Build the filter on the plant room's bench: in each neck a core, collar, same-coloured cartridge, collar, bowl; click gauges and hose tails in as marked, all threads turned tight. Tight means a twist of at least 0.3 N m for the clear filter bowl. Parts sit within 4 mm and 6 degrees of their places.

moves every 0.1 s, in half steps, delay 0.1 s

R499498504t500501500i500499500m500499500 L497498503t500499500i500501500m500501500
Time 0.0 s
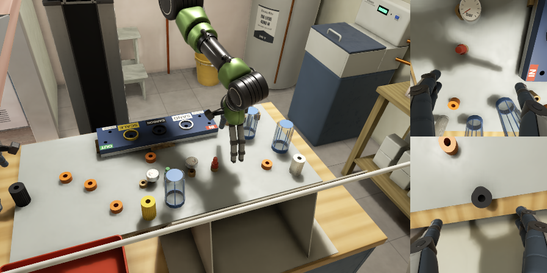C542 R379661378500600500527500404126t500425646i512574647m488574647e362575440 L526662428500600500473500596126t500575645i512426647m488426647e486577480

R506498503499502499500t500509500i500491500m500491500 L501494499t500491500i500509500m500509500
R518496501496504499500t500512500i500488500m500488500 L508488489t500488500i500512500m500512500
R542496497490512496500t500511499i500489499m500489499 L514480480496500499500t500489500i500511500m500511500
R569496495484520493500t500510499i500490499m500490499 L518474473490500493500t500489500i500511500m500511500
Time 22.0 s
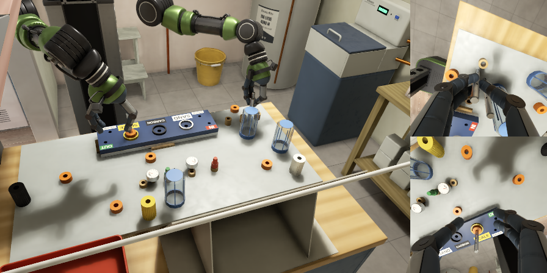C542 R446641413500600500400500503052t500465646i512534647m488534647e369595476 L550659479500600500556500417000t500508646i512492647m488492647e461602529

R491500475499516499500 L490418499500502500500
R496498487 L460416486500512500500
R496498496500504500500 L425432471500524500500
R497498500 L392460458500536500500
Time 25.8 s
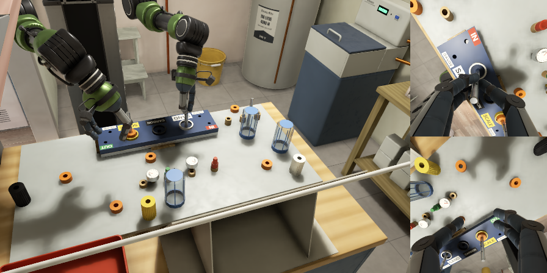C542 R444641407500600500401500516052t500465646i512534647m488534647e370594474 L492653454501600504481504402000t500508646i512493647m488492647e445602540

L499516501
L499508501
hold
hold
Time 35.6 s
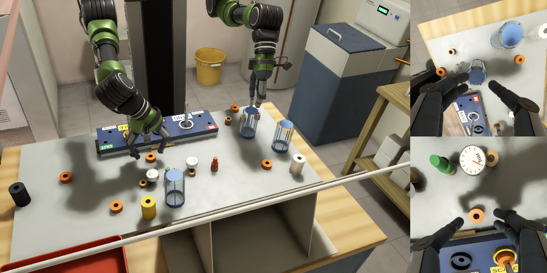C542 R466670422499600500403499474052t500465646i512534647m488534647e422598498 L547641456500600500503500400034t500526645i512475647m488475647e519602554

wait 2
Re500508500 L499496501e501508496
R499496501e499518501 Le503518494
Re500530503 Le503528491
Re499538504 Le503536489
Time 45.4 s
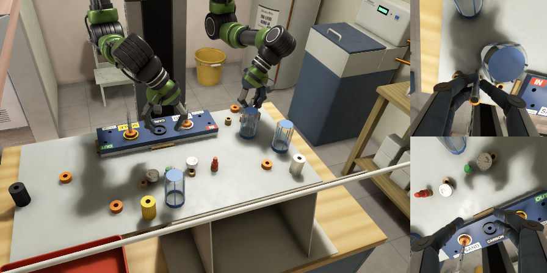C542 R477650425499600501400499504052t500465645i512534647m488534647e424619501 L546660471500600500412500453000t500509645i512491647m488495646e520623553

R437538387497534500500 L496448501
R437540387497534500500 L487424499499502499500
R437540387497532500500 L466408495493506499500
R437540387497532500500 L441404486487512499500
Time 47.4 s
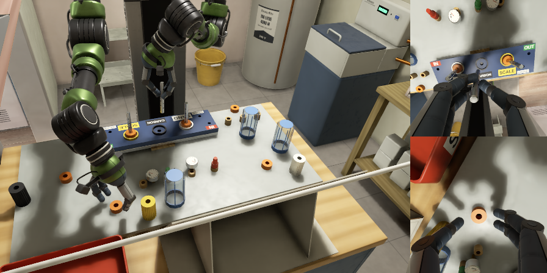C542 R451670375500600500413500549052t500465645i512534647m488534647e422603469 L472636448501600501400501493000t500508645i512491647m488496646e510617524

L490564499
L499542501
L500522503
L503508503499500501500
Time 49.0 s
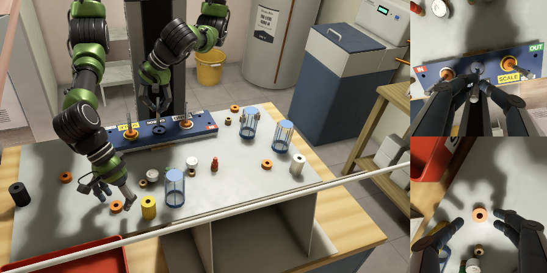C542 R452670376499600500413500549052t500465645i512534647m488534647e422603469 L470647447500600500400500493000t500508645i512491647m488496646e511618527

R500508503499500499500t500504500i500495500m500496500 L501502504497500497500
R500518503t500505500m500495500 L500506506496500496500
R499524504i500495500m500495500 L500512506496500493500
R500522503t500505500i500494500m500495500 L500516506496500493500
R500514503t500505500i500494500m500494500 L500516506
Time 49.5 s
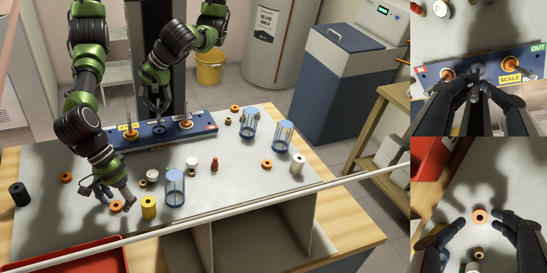C542 R452673376500600500413500549044t500469645i512530647m488530647e422603469 L470648447502600498400502493000t500508645i512491647m488496646e511619528

Rt500505500i500494500m500494500 L500516503497500497500
Rt500505500i500494500m500494500 L500514503
Rt500505500i500494500m500494500 L500514503
Rt500505500i500494500m500494500 L501516504
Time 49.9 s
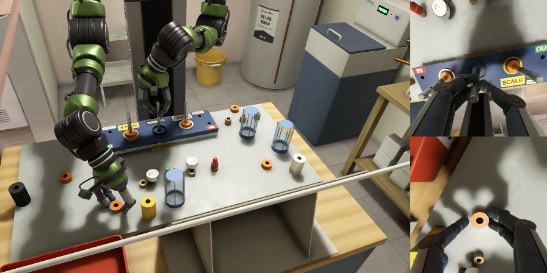C542 R451675376500600500413500549031t500475645i512523647m488523647e422603469 L470651447505600497400505493000t500508645i512491647m488496646e511619530

Rt500505500i500494500m500494500 L500520503
Rt500501500i500498500m500499500 L501522501
Rt500504498i500497498m500497498 L501520501
L501514501
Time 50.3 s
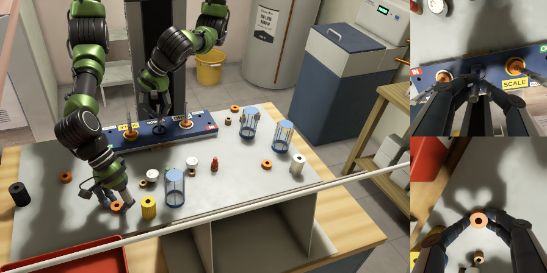C542 R451674376500600500413500549025t500477646i512519648m488519647e422603469 L470655448505600497400505493000t500508645i512491647m488496646e511619531

Rt500505499i500495499m500496499
hold
hold
hold
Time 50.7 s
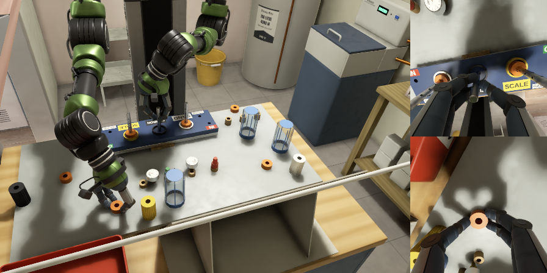C542 R451675376500600500413500549024t500478645i512519647m488519647e422603469 L470656447505600497400505493000t500508645i512491647m488496646e511619531

Rt500506498i500495498m500495498 L500502503m500501500
Rt500510497i500492497m500493498 L500506503t500505500i500496500m500493501
R500496503 L503510503t500520501i500481501m500477502
R501492501m500493498 L503512503t500529501i500474500m500470501
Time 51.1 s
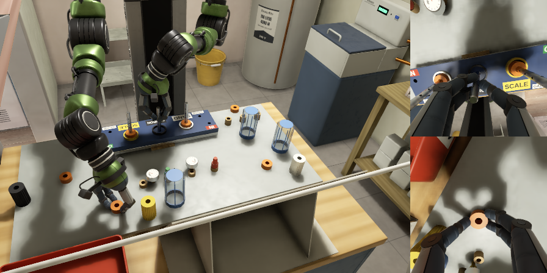C542 R451675376500600500413500549023t500478645i512518647m488519647e422603469 L470657447505600497400505493002t500511645i512489647m488493646e511619531

R500482503 L504508501t500526500i500478500m500472500
R500470506 Li500484499m500482499
R506448520500498500500 L504490504
R510428538500494500500 L503472503
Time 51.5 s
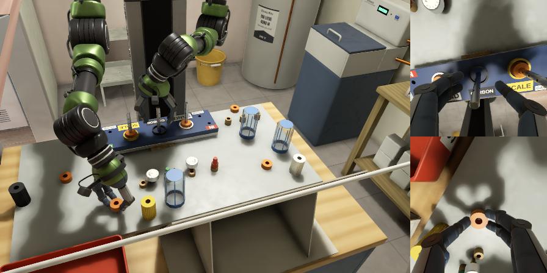C542 R451672376500600500413500549023t500479645i512518647m488519647e422604469 L470659447505600497400505493059t500539646i512464647m488463647e511619531

R519418566500488500500 L503442503m500499500
R523420590500484500500 L507416501500498500500
R529430610500480500500 L531408494500486500500
R532438619501476501500 L561416484501474501500
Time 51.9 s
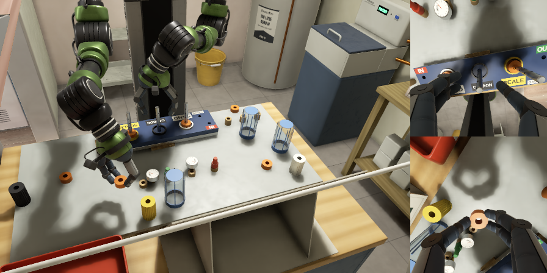C542 R454658387500600499409501542023t500479645i512518647m488519647e422609478 L471648447505600497400505492062t500540646i512461647m488461647e511619530

R535448624503474500500 L589444475501462501500
R535456627503474500500 L604470471501456501500
R535460627503472500500 L612494470500454500500
R533462628501470501500 L613506468500452500500
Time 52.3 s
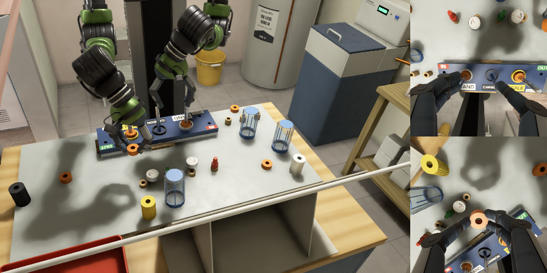C542 R460649408500600499404501529023t500479645i512518647m488519647e421616492 L486639443504600499404504471062t500540646i512461647m488461647e513618527

R533462628501468501500 L613512468499452501500
R535462630501468499500 L613514468499452501500
R535462627501466499500 L613516468499452501500
R533466623501466499500 L613516468500454500500
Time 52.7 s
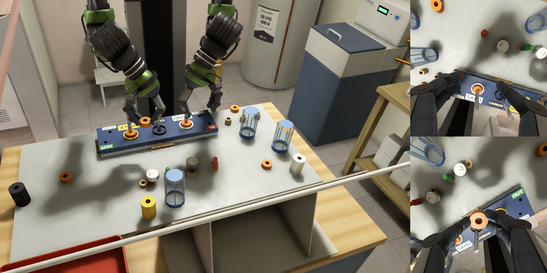C542 R465643430500600499401500511023t500479645i512518647m488519647e420620505 L506642437503600500417503445062t500540646i512461647m488461647e518619527

R529472610503468500500 L614518467500452500500
R525480592503472500500 L619516465500452500500
R517492565503480500500 L619518465499452501500
R512502542501486501500 L621518465499452501500
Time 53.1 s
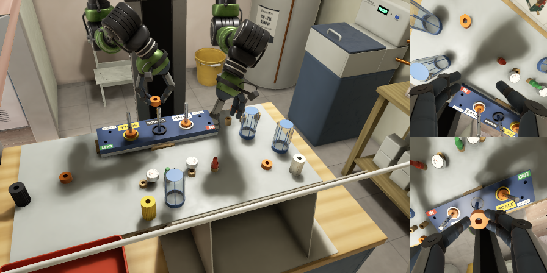C542 R470638448500600499400500492023t500479645i512518647m488519647e418622515 L526645431502600501436502423062t500540646i512461647m488461647e523618525

R506504523 L623518464497454500500
L626516464499454499500
R499500504501500499500 L628518464499454499500
L628518464497452500500
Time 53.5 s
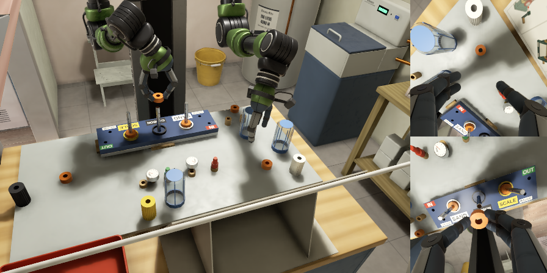C542 R471639452500600500401500488023t500479645i512518647m488519647e417622517 L547648425501600501459501409062t500540646i512461647m488461647e529616521

L628522464497454500500
L621526465497456500500
L604534471497464500500
L580540478499472499500
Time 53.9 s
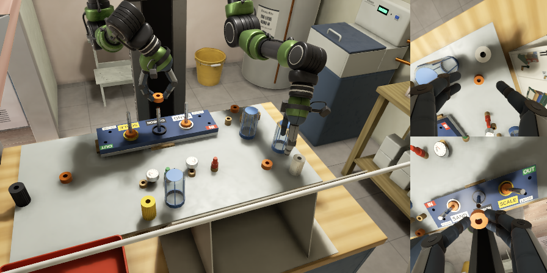C542 R471639452500600500401500488023t500479645i512518647m488519647e417622517 L569652419500600501486500401062t500540646i512461647m488461647e536612515

L551538486499484499500
L524530493499492499500
L507518499
hold
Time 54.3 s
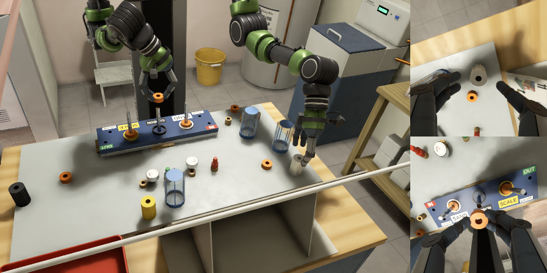C542 R471639452500600500401500488023t500479645i512518647m488519647e417622517 L578659416500600500496500400062t500540646i512461647m488461647e541609511

hold
L499498501
hold
hold
hold
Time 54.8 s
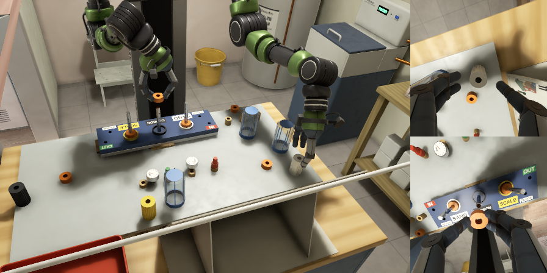C542 R471639452500600500401500488023t500479645i512518647m488519647e417622517 L578660416500600500496500400062t500540646i512461647m488461647e541609511

hold
hold
L497498503
R496500501 L496498501
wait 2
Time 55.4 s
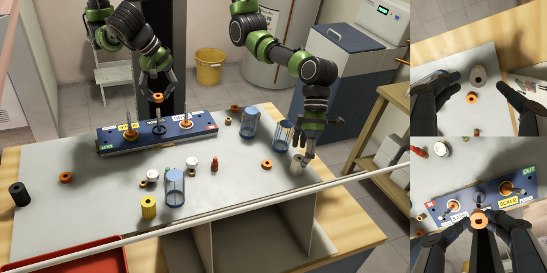C542 R471639451500600500401500488023t500479645i512518647m488519647e417622517 L578660416500600500496500400062t500540646i512461647m488461647e540609511

hold
hold
R500502492497500500500 L499512501500498500500t500495500i500505500m500505500
R500506483 L499528501
R500510477496500499500 L499544501t500495500i500505500m500505500
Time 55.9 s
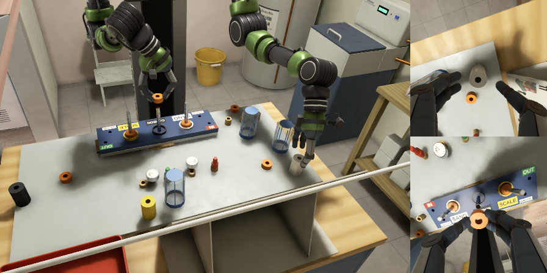C542 R471639451500600499401500488023t500479645i512518647m488519647e417622517 L578661416500600500496500400058t500538646i512463647m488463647e540609511

R501512479 L499550501t500495500i500505500m500505500
R500512486497500500500 L499544501500500500500t500495500i500505500m500505500
R500512494 L500534503t500495500i500505500m500505500
R499512501 L499518504t500495500i500506500m500505500
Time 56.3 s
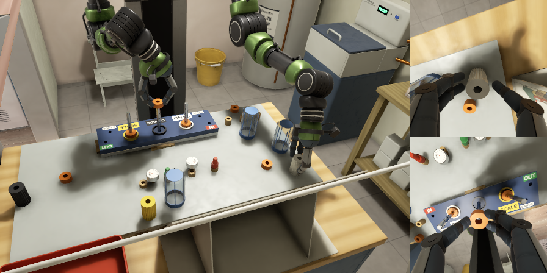C542 R471642447500600498401500488023t500479645i512518647m488519647e417622516 L578669416500600500497500400047t500532646i512468647m488468647e540609511

R500516503 Lt500494500i500506500m500505500
R499528501 Lt500494500i500506500m500506500
R499542501 L499498501t500494500i500506500m500506500
R499560501 Lt500494500i500506500m500506500
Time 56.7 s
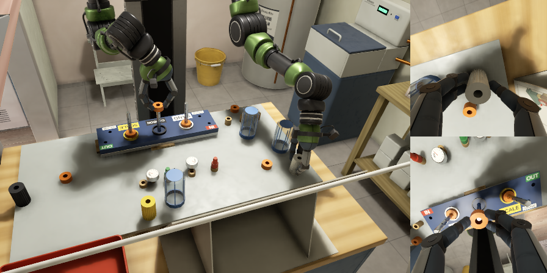C542 R471645447500600498401500488023t500479645i512518647m488519647e417622517 L578671416500600500497500400033t500526646i512475647m488475647e540609511

R499574501 Lt500499500i500501500m500506500
R499580501 Lt500497499i500503499m500502499
R499578501 Lt500493497i500505498m500504498
R499560501 Lt500489496i500507497m500506497
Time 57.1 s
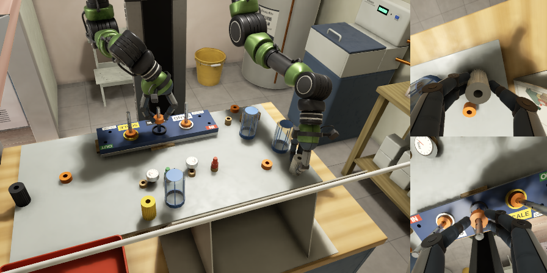C542 R471658447500600498401500488023t500479645i512518647m488519647e415623520 L578671416500600500497500400030t500525646i512477647m488477647e540609511

R499540501 Li500507498
R499520501 Lt500492498m500507498
Li500508498
L499498501
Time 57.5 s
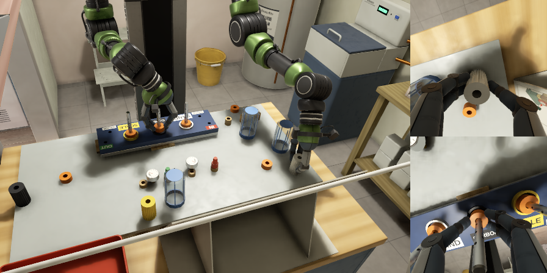C542 R471665447500600498401500488023t500479645i512518647m488519647e414623522 L578671416500600500497500400029t500523645i512477647m488477646e540609511

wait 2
Rt500505499i500496499m500497499 L499496501
Rt500501500i500499500m500499500 L499492501
R500496503t500498500i500501500m500502500 L499484501
R500494503t500497500i500503500m500503500 L496472504
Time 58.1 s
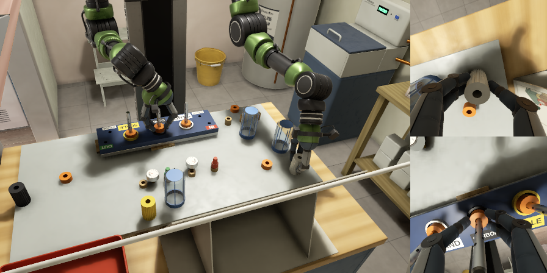C542 R471665447500600498401500488024t500478646i512519647m488519647e414623522 L578670416500600500497500400029t500523645i512477647m488477646e540609511

R499484501t500496500i500504500m500504500 L486450509500502500500
R499472501t500493500i500510500m500509500 L470430516500504500500
R497444503t500485500i500516500m500516500 L445418527500510500500
R496420501i500516500m500515500 L422420539500514500500
